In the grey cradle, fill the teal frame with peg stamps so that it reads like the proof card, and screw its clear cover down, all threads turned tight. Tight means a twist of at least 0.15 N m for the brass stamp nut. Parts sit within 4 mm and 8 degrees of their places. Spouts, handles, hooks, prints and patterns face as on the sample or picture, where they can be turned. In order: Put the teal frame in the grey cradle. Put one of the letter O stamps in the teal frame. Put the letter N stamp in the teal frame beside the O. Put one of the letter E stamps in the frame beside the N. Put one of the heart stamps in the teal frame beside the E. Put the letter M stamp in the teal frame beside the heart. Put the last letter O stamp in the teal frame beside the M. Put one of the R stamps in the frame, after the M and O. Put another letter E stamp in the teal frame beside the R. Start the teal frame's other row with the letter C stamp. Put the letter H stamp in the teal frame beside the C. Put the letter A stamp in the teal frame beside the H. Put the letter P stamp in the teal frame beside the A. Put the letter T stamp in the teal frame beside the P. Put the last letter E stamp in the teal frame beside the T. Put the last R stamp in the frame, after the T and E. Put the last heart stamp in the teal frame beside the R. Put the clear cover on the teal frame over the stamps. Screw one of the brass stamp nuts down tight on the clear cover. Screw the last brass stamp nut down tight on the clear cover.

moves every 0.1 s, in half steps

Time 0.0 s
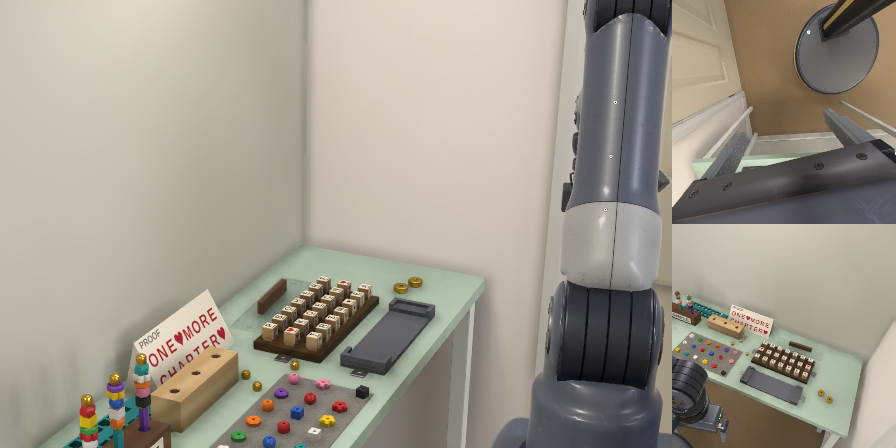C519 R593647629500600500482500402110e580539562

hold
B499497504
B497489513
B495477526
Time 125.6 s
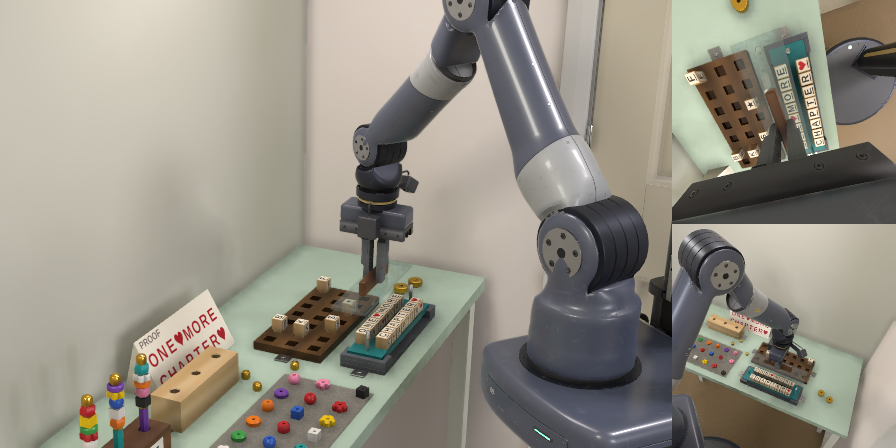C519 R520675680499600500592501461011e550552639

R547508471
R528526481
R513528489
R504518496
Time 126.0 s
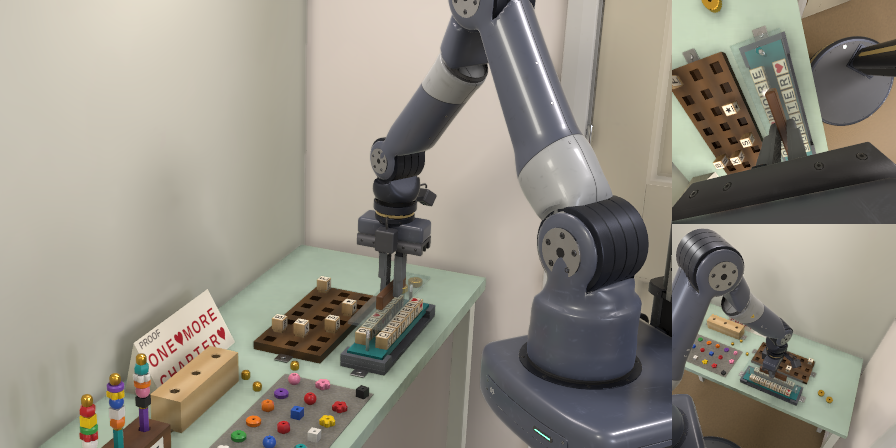C519 R525680676500600500592500460011e552551638

R500508500
R500502500
hold
hold
R500504500
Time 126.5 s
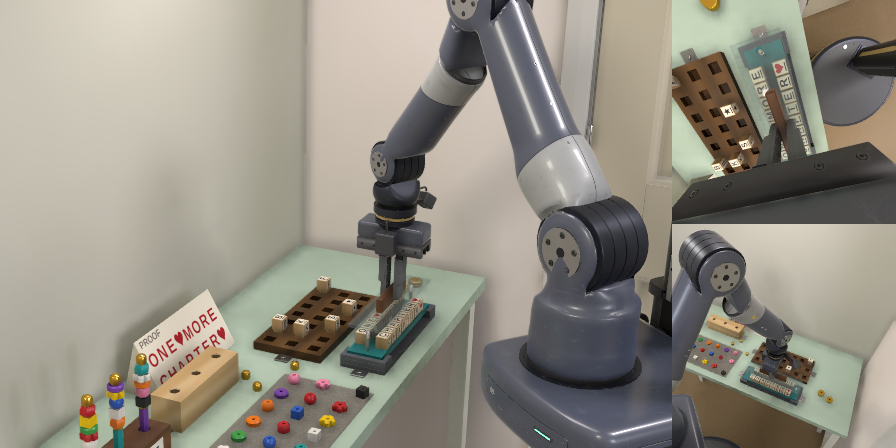C519 R525681676500600500592500460011e552552639

R500510500
R500516500
R500518498
R500516498500500500500
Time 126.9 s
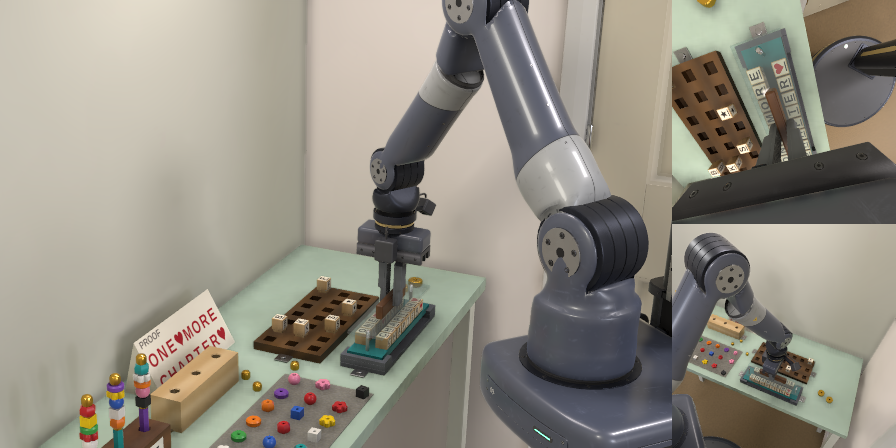C519 R525684677500600500592500460011e550554641

R500514498
R500508500
hold
R500500500500500500500
hold
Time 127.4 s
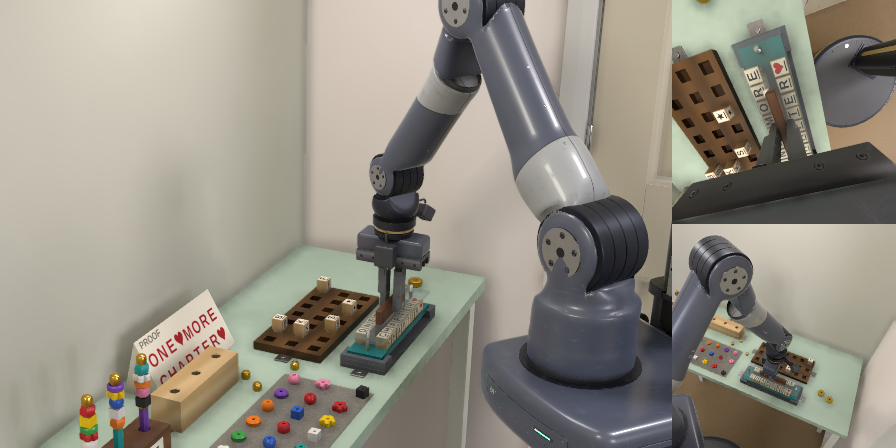C519 R525686677500600500592500460011e550555642

R502502498500500500511
hold
R500500498
hold
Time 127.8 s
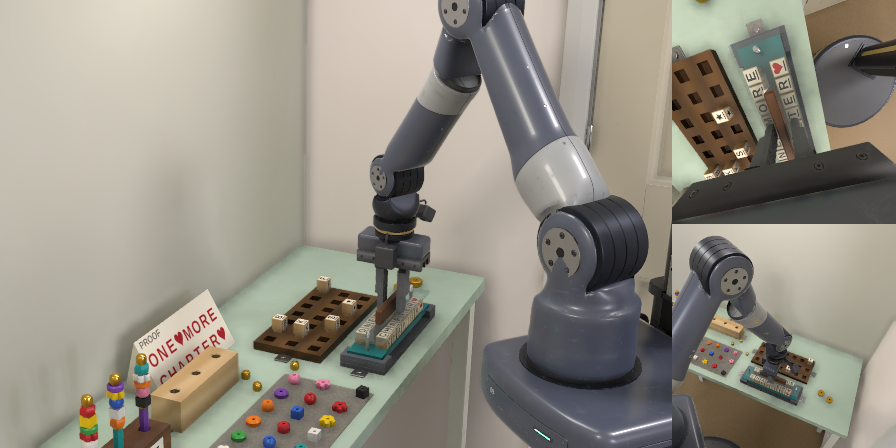C519 R525686676500600500592500460022e549555643

R500496500
R500482500
R500468500
R503458506500502500500
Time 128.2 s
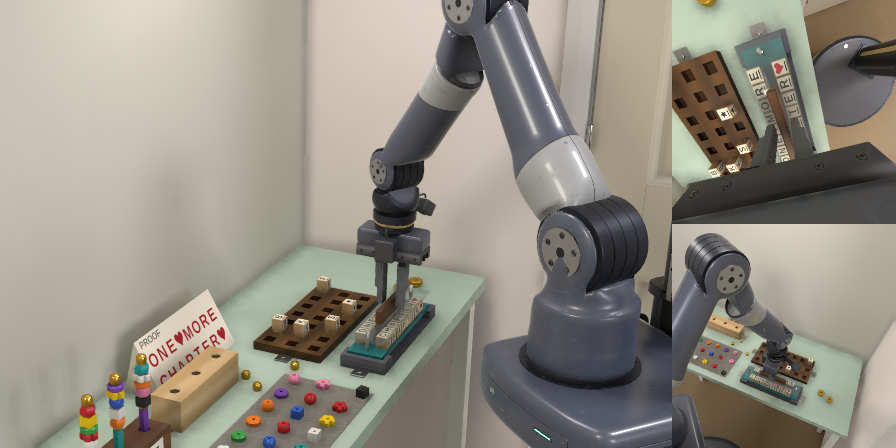C519 R525683677500600500592500460022e551553640

R506456521500504500500
R510470543500510500500
R514488564500516500520
R518502582500520500500
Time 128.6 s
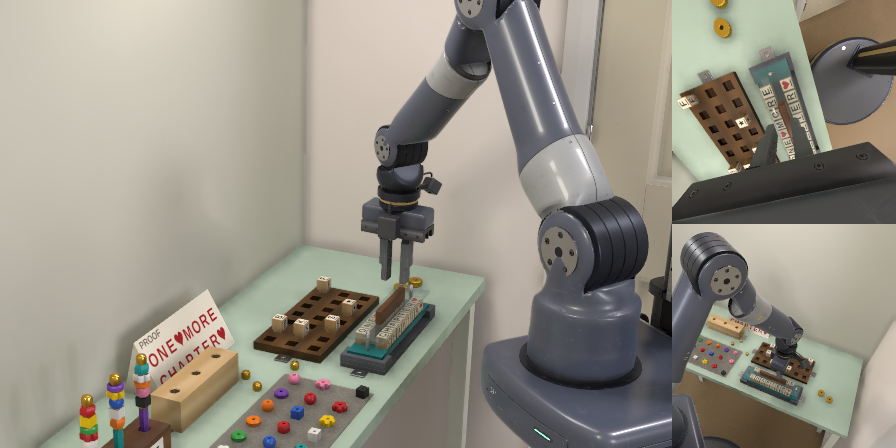C519 R527676686500600500588500453023e555552642

R521508593500522500500
R520514597500524500500
R521522595500522500500
R521528593502522498500
